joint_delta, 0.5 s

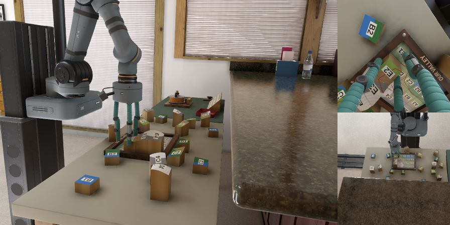R joints 41 -32 11 142 -8 32 -108, 402 -137 58, 0 0 -100, -100 0 0, 55. Torso joints 677. Base. Camera 726 -951 361, -21 95 -23, 97 22 4

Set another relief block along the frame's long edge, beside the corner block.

R500500478491490536491504
